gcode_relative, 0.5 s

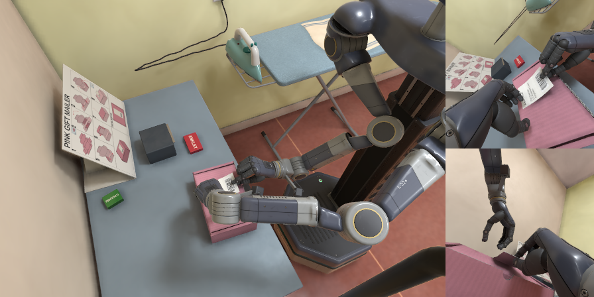R 530 -44 105, 94 -9 -34, 33 -15 93, 0, tips 15 39 124, 17 51 125, 6 44 68, -10 42 60, -22 41 54. L 623 4 120, 5 -2 -100, 1 100 -2, 40, tips 15 -20 124, 21 -74 125, 4 -75 125, -13 -75 122, -27 -77 109. Base. Camera 724 384 954, -20 -55 -81, -92 38 -3

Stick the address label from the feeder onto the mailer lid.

T1 G91 G1 X-0.1 Y-0.3 Z0.0
T2 G91 G1 X-4.7 Y-49.9 Z-31.3 A0.0 B0.0 C0.0 S40.1
